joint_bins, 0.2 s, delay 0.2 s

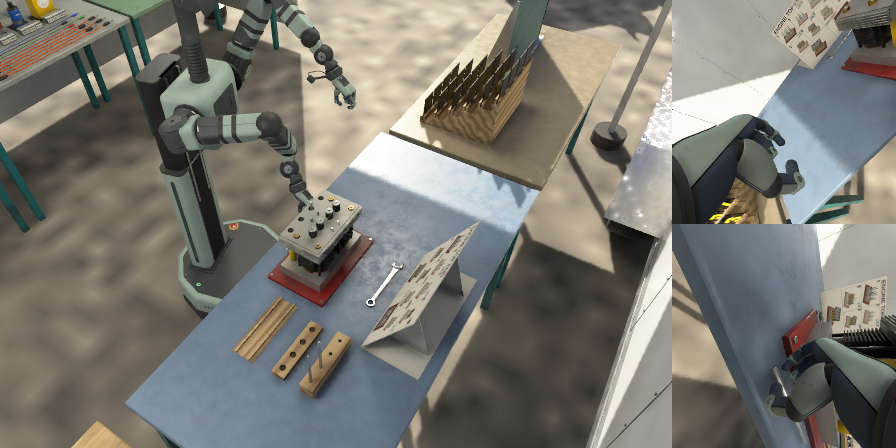R joints 103 -11 36 101 69 21 24, 459 -124 4, -7 -40 -91, 99 -14 -1, 12, tips 14 22 90, 15 56 92, 5 37 62, -8 33 56. L joints 162 26 14 119 17 -9 -29, 500 205 282, 0 0 -100, -96 29 -1, 14, tips 14 -21 90, 14 -59 91, 5 -36 62, -8 -34 56. Torso joints 722. Base. Camera 983 -1350 1428, -22 64 -74, 95 31 -1

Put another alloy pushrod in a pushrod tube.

127 128 127 127 127 128 127 36 128 128 128 128 128 128 128 128 128 128 128 128 128 128 128 127 128 128 128 43 128 128 128 128 128 128 128 128 128 128 128 128 128 128 128 128
